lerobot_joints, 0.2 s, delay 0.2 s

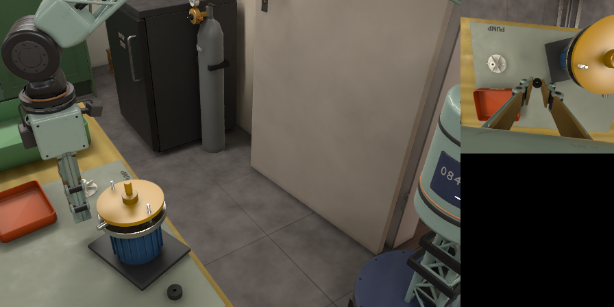R joints 20 58 69 0 53 -17, 949 -333 85, 0 0 -100, 5 100 0, 25. Torso joints 162. Camera 1039 391 671, -44 -70 -57, -84 54 0
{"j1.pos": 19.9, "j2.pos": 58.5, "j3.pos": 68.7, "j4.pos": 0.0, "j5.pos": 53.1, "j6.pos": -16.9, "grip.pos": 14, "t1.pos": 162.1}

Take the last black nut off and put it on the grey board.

{"j1.pos": 19.9, "j2.pos": 60.4, "j3.pos": 69.3, "j4.pos": -0.1, "j5.pos": 50.1, "j6.pos": 0.0, "grip.pos": 9, "t1.pos": 162.1}
